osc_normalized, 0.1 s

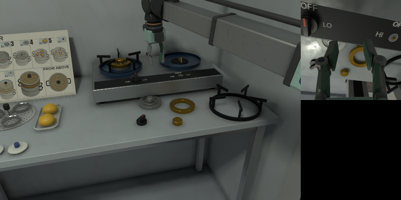R 879 314 165, 1 -3 -100, 24 -97 3, 42. Camera -70 530 531, 85 -17 -50, -21 -98 -3

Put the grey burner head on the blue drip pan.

[-0.088, 0.055, -0.090, 0.007, 0.000, -0.065, 0.12]
